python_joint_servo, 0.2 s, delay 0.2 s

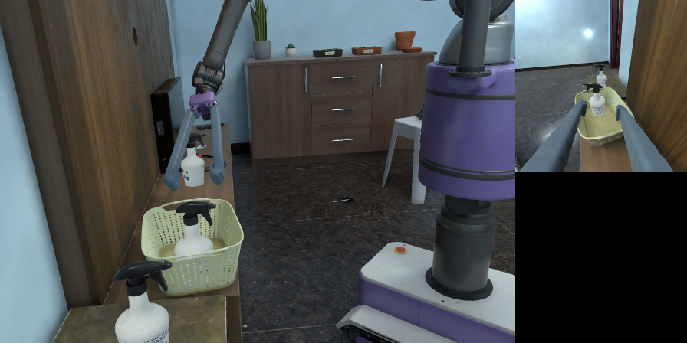R joints -24 70 83 62 67 -141, 538 592 188, -51 66 -55, 84 53 -14, 99. Torso joints 85. Camera -296 1274 565, 63 -71 -33, -76 -65 -5
arm.servo_j([-0.420, 1.214, 1.454, 1.089, 1.164, -2.468])
arm.gripper.move(0.099)
torso.move(0.085)

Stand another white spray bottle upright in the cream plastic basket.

arm.servo_j([-0.378, 1.114, 1.346, 0.809, 1.148, -1.971])
